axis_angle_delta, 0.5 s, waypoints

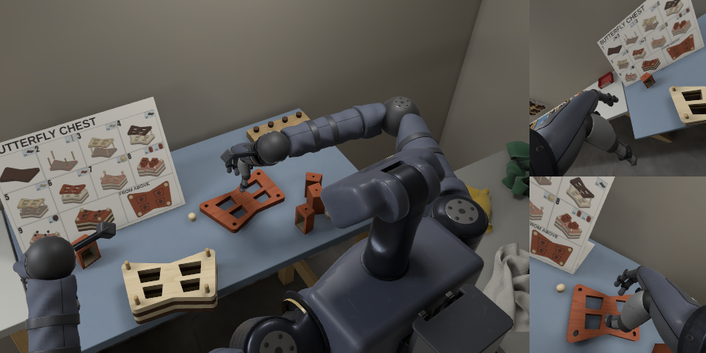R 581 -50 113, 9 15 -98, 97 -22 5, 50, tips 15 12 124, 24 83 125, 6 70 125, -10 40 66, -21 39 60. L 420 451 252, 0 0 -100, -100 -10 0, 96, tips 15 13 123, 24 -106 124, 7 -106 126, -10 -40 66, -21 -39 60. Base. Camera -297 500 1147, 57 -42 -71, -58 -81 1

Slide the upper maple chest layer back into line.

right position: 0.0 0.0 0.0; gripper: 3.4; thumb: 0.0 0.8 0.0; index: 0.0 -1.0 0.0; middle: 0.0 -0.8 0.0; ring: 0.0 0.0 0.0; little: 0.0 0.0 0.0
left position: 0.0 0.0 0.0; thumb: 0.0 0.0 0.0; index: 0.0 0.0 0.0; middle: 0.0 0.0 0.0; ring: 0.0 0.0 0.0; little: 0.0 0.0 0.0
base: 0.0 0.0 0.0
